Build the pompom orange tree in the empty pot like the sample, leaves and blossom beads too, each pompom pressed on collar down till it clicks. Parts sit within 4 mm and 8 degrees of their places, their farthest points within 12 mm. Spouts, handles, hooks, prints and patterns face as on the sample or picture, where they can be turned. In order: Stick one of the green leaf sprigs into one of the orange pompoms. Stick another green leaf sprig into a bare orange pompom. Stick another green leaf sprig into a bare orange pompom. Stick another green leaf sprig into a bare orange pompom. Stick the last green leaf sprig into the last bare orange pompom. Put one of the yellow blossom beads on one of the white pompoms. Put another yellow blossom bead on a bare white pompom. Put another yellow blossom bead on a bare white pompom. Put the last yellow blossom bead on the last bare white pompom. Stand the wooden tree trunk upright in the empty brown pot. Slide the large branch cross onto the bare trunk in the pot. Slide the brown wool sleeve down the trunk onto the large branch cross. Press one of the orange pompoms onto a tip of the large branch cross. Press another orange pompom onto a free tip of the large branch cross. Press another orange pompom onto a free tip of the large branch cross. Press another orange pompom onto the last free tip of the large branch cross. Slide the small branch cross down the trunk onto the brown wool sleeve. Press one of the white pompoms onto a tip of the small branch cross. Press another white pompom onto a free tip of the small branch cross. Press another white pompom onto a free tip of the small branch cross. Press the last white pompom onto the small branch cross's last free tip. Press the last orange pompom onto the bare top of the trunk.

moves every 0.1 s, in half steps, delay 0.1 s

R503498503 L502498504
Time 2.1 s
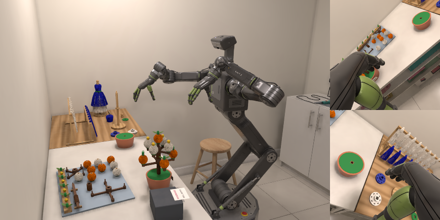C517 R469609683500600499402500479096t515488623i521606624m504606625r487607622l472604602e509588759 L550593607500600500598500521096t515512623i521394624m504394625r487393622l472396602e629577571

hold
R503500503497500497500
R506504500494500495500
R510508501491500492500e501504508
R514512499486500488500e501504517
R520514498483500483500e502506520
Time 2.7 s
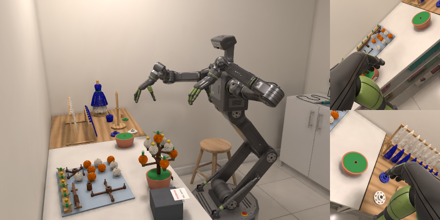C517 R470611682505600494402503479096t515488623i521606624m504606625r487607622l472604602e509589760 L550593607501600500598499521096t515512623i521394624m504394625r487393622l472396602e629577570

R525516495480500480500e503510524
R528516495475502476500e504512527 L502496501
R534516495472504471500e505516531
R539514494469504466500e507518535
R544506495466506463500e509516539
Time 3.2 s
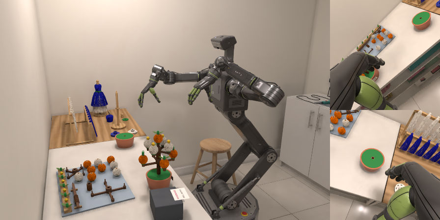C517 R479616679526593473405520478096t515488623i521606624m504606625r487607622l472604602e510592767 L550593607500600500598500521096t515512623i521394624m504394625r487393622l472396602e629577571

R545500496464510459500e510516540
R548494496462512452500e512516542
R548486499460516448500e515516547
R547478503459518444500e518518550
R543466508458522438500e521516552
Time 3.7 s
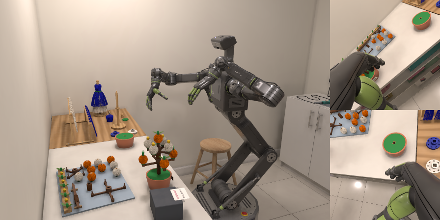C517 R492613676554559440418551476096t515488623i521606624m504606625r487607622l472604602e513596778 L550593607500600500598500521096t515512623i521394624m504394625r487393622l472396602e629577571

R536456513458526432500e524516552
R527448518456528428500e527516552
R515442523457530424500e531514556
R501438533458532420500e534512555
R487438539461534417500e537510555
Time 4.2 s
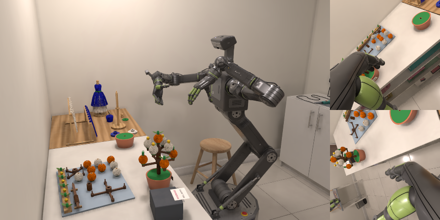C517 R499598679552491415456583465096t515488623i521606624m504606625r487607622l472604602e520600793 L550593607500600500598500521096t515512623i521394624m504394625r487393622l472396602e629577571

R474442549462536412500e541508556
R461450558462536409500e544502556
R450462568464538406500e547502553
R442476574466538405500e550502553
R437492580464538404500e548500546
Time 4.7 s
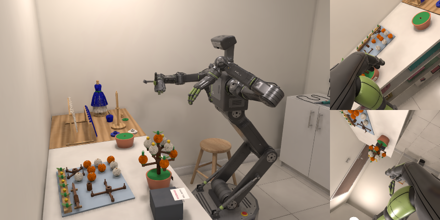C517 R484582697481440422517576437096t515488623i521606624m504606625r487607622l472604602e534601810 L550593608501600500598500521096t515512623i521394624m504394625r487393622l472396602e629577570

R432508589465542402500e550492546
R426514605464546401500e555486547
R426520618461550401500e556480545
R433532624458550404500e553480537
R450544626457550406500
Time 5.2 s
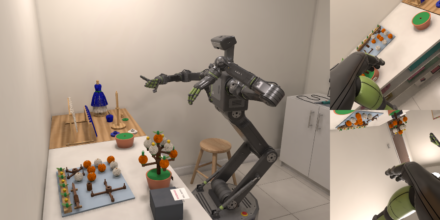C517 R464588724414467461531527409096t515488623i521606624m504606625r487607622l472604602e545598820 L550593608501600500598500521096t515512623i521394624m504394625r487393622l472396602e629576571

R470556622457550408500
R490562613459550412500
R508564604459550418500
R523564596461548422500
R535560588463548426500
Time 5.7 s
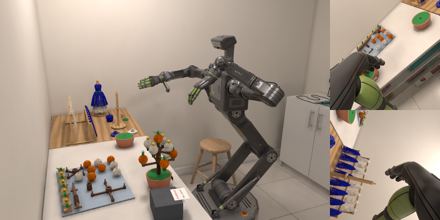C517 R459607757408539504486478403096t515488623i521606624m504606625r487607622l472604602e560590829 L550593608500600500598500521096t515512623i521394624m504394625r487393622l472396602e629577571

R542548583462550431500
R546534579462554436500
R551522570464552443500
R554516560469548450500e540468505
R555512550472546455500e534466503
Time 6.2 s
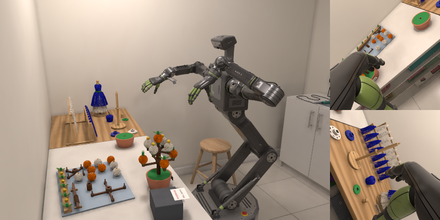C517 R473619778452587515430473434096t515488623i521606624m504606625r487607622l472604602e572583832 L550593608500600500598500521096t515512623i521394624m504394625r487393622l472396602e629577571

R554508538475542458500
R551504530479536463500
R546500523482532469500
R540500518485528474500
R532500512488522480500
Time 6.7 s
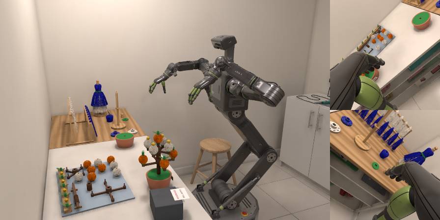C517 R489622787489599505406491467096t515488623i521606624m504606625r487607622l472604602e580576833 L550593608500600500598500521096t515512623i521394624m504394625r487393622l472396602e629577571

R525498508490516484500
R517498504495512488500
R510498503498506493500
hold
hold
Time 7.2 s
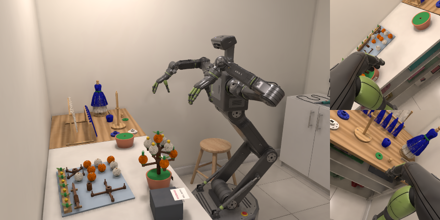C517 R495622788500600500402500479096t515488623i521606624m504606625r487607622l472604602e583574833 L550593608500600500598500521096t515512623i521394624m504394625r487393622l472396602e629577571

hold
hold
hold
R498498499
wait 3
B501501502
B505503508
B511506518
B517510528
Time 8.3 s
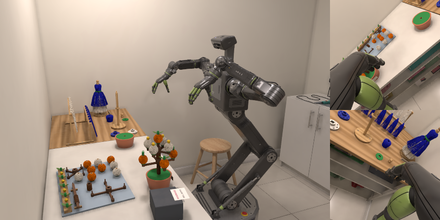C517 R493622787500600500402500478096t515488623i521606624m504606625r487607622l472604602e581574832 L551593607500600499598500522096t515512623i521394624m504394625r487393622l472396602e630577570

B523513537
B528516545
B532520553
B536523560
B539525566
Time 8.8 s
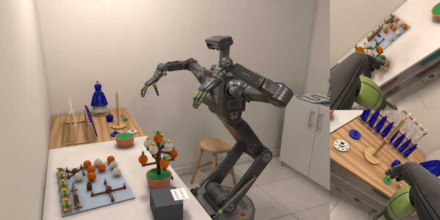C517 R468622754500600500408500462096t515488623i521606624m504606625r487607622l472604602e543574810 L555593586501600499592500538096t515512623i521394624m504394625r487393622l472396602e641577562

B542526571
B544529576
B546530579
B548531581
B548531581
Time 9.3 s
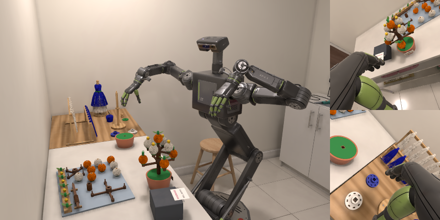C517 R441622691500600500422500437096t515488623i521606624m504606625r487607622l472604602e497574765 L572593554501600500578500562096t515512623i521394624m504394625r487393622l472396602e661577555

B548531581
B547530580
B546529577
B544528574
B541526569
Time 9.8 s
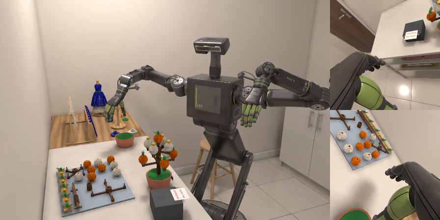C517 R432622625500600500442500419096t515488623i521606624m504606625r487607622l472604602e469574718 L595593529501600500559500581096t515512623i521394624m504394625r487393622l472396602e679577554

B537524563
B533521556
B529518549
B525515541
B520512532
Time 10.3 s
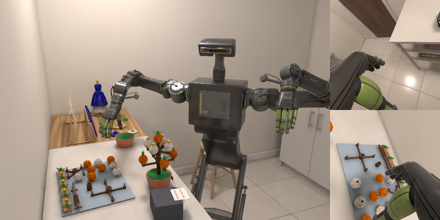C517 R440622570500600500462500408096t515488623i521606624m504606625r487607622l472604602e454574669 L620593513500600500539499592096t515512623i521394624m504394625r487393622l472396602e695577557

B514508523
B508504514
hold
hold
hold
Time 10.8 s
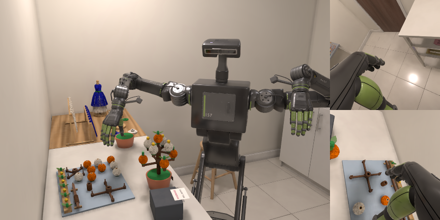C517 R445622552500600500469500405096t515488623i521606624m504606625r487607622l472604602e451574651 L629593509500600500531499595096t515512623i521394624m504394625r487393622l472396602e701577558

hold
hold
hold
Rm500497500
Ri498500500m500480498r500487501l500497502
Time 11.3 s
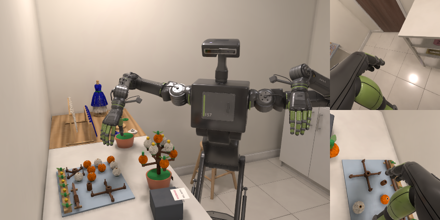C517 R444622553500600500469500405096t515488623i521606624m504606625r487607622l472604602e451574652 L629593509501600500531500595096t515512623i521394624m504394625r487393622l472396602e701577558

Ri496500500m500453483r500460494l502476507
Ri495500500m502444459r502439468l506444494
Rm502460454r503449451l507439465
Ri498500500m502484467r502475453l504462454
Rr501495474l501490464
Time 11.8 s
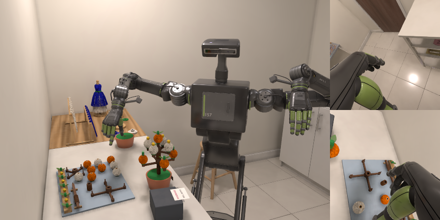C517 R445622553500600500469500405073t515488623i516605624m506547588r489545593l477549596e451574652 L629593509501600500531500595096t515512623i521394624m504394625r487393622l472396602e701577558

Rm500500496l500500488
Rt500502501i500498501r500500497l501501495
R485506503500500503500t500512501i500489501
R462516504500498506500
R437528509501498508500t500513501i500486501
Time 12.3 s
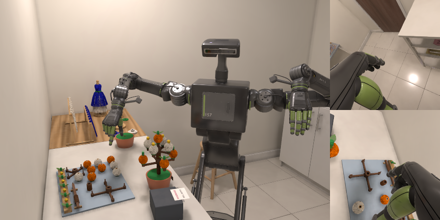C517 R443622553499600500469500405067t515490624i516601625m506544575r490540566l479539561e451574652 L629593509501600500531500595096t515512623i521394624m504394625r487393622l472396602e701577558

R420536511500498513500i499487500
R410540513498498514500t500505499i500487500
R410540513501496514500t500509500i500489500
R410540513501496514500t500510500i500488500
R410540513500498516500t500510500i500495500
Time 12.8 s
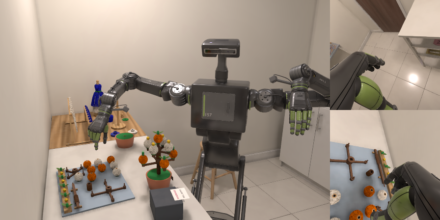C517 R422632556489599500472497404041t515506625i515580625m506544575r490540566l479539560e451574651 L628593509500600500531500595096t515512623i521394624m504394625r487393622l472396602e701577558

R410540513500498516500t500508500i500495500
R412540514500496516500t500509500i500497500
R413540513500496513500t500502499i500494499m500500499l500500499
R410540513501498514500t500500499i500498500
R410540513500498516500t500506499i500494499
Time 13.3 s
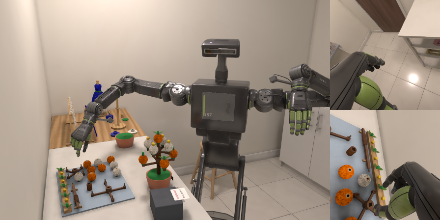C517 R397643559477597500475494403023t515519625i515572625m506544574r490540566l479539560e448578646 L628593509500600500531500595096t515512623i521394624m504394625r487393622l472396602e701577558

R413538513500496516500t501519496i502483496m500500498r500501498l500500498
R424534512501496514500t500503500i500501500m500500501r500501500l501500500
R441526507501498511500i499506501
R465514504r500500501l500500501
R487502502
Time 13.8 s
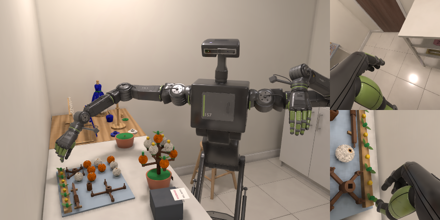C517 R375653562466594499479491403015t515526623i516567625m506544574r490541566l479539559e445587638 L628593509501600500531500595096t515512623i521394624m504394625r487393622l472396602e701577558

hold
hold
R503498500499500502500
hold
R501502498t500504500i500496500
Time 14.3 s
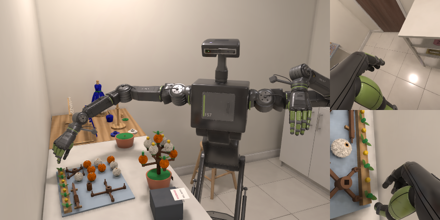C517 R373654563464593499479491403020t515522624i515571625m506544574r490540566l478539559e445588637 L628593509501600500531500595096t515512623i521394624m504394625r487393622l472396602e701577558

R497516495500504500500
R495532490500508500500t500504500i500496500
R494536492500508500500t500504500i500495500
R495534493
R495528496500502500500t500503500i500495500
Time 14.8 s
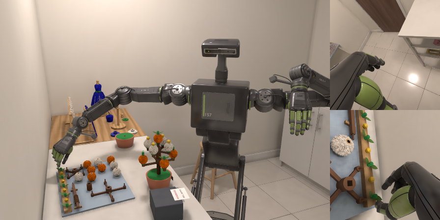C517 R372660561465593500475491404013t515527624i516566625m506544574r490540566l478539559e444591634 L628593509501600500531500595096t515512623i521394624m504394625r487393622l472396602e701577558

R497522497t500503500i500495500
R497510500t500503500i500495500
Rt499503500i500495500
Rt500503500i501495500
Rt500504500i501495500
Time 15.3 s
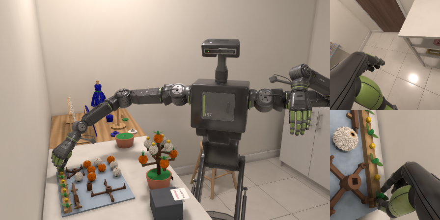C517 R371665561465594501474491404005t515531624i516559626m506544574r490540566l478539559e444594631 L628593509501600500531500595096t515512623i521394624m504394625r487393622l472396602e701577558

Ri501495500
Rt500498500i500495499
Rt501504499i501494498m500500499
Rt501510497i501490496m500500497r500500497l501500497
Ri501493497
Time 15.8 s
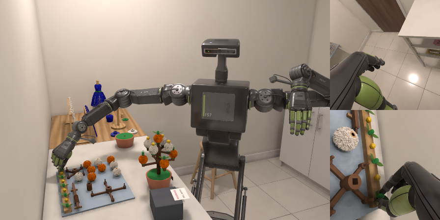C517 R371665561465594501474491404001t515532624i517553625m506544574r490540566l478539559e444594631 L628593509501600500531500595096t515512623i521394624m504394625r487393622l472396602e701577558

R501498498t501507498i500497498m500500497r500500497
Rm500500497r500500497l501500498
Rt501505499m500500497l500500498
Rt501504499i501495499m500500497r500500497l500500498
R503494500
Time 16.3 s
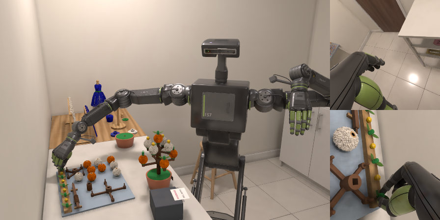C517 R371665561465594501474491404000t515535624i516554625m506544570r490540561l479539555e444594631 L628593509501600500531500595096t515512623i521394624m504394625r487393622l472396602e701577558

R503490500m500500497r500501498l500501498
R500486500
R500484500t501506499i501494498
R502480501r500501499l500501499
R503476500
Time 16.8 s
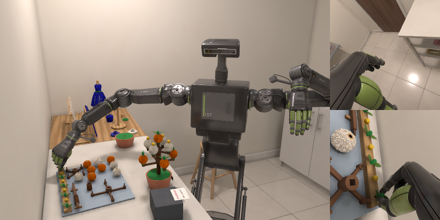C517 R371663561465594501474491404000t515534624i517554625m506544566r490541559l478540553e444593632 L628593509501600500531500595096t515512623i521394624m504394625r487393622l472396602e701577558

R501470498
R504466501500502500500
R518466507500510500500
R534472513500516500500
R553482521500520500500
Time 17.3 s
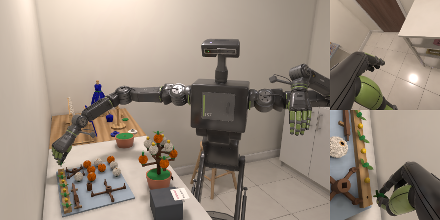C517 R373655562465593502469491405000t515535624i517554625m506544566r490542558l478541552e445587637 L628593509501600500531500595096t515512623i521394624m504394625r487393622l472396602e701577558

R568492529500522500500t501507498i501493498m500501499
R576498534500524500500t501509497i501490496m500501498r500501499e518464550
R584500535498528499500t501511497i502489496r500501498l500501499e521470547
R581498532498528499500t501513496i502487495m500500498e520474541
R568498529501522498500e517482533
